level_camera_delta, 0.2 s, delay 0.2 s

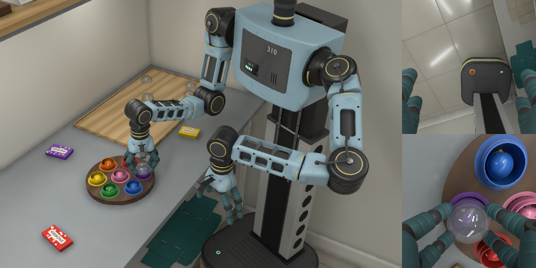R -180 995 1158, 0 100 0, -98 0 -21, 34, tips 19 -25 130, 19 25 131, -19 23 130, -19 -25 130. L 68 916 909, 0 100 0, -64 0 77, 112, tips 19 66 131, 19 -66 131, -19 -66 131, -19 66 131. Base. Camera 1051, 1 59 80, 100 -2 0

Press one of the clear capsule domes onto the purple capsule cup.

R500505500500500500485t499508498i500485496m500487496r500514496 L500500500 B500500500
